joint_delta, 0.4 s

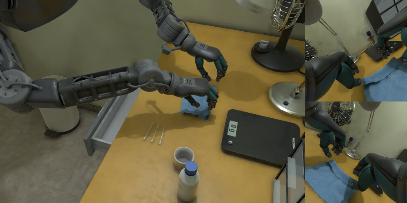R joints 60 31 -63 80 49 -35 20, 719 -73 949, 31 25 -92, 80 44 40, 23, tips 15 27 124, 21 64 126, 4 66 125, -13 63 122. L joints 59 20 -65 85 6 -69 70, 707 52 955, 40 -1 -92, -91 -11 -39, 18, tips 15 -31 124, 21 -62 125, 4 -65 125, -12 -63 121. Torso joints 332. Base. Camera 865 -679 1561, -34 62 -71, 88 48 0

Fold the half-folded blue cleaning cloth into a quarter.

R602413473344651328390499t500502500i500502500m500500500r500503500 L548454551391689455376504t500503501i500497501m500501500r500497500 B500500500
